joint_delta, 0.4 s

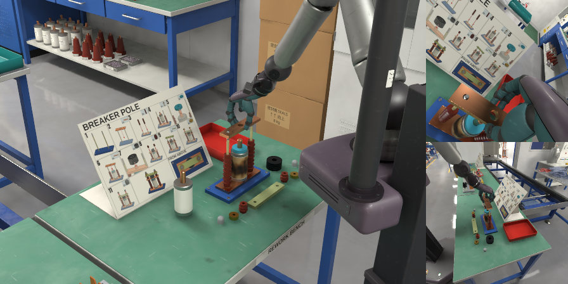R joints 4 41 12 110 -41 -8 20, 554 104 1023, 0 0 -100, 91 42 0, 30, tips 15 24 124, 24 69 126, 6 69 125, -10 41 57, -22 41 52. Torso joints 857. Camera -733 795 1756, 80 -37 -48, -42 -91 1

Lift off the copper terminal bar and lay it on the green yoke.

R494470459579516440477485t503527491i498484496m500486494r500502498l500501498
